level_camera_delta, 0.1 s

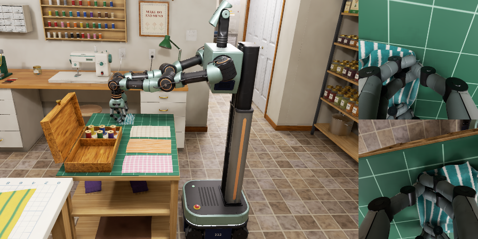R -355 706 1692, 1 100 -2, 100 -1 -8, 0, tips 0 0 143, 12 10 146, -12 13 145. L -353 706 1592, 0 100 2, -99 0 -14, 0, tips 0 -1 143, 12 -11 145, -12 -6 145. Base. Camera 1582, 1 40 92, 100 -3 0

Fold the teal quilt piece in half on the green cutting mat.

R498500500500500500500t500508496i500490496m500494498 L499500500500500500501t500493496i500506498m500506498
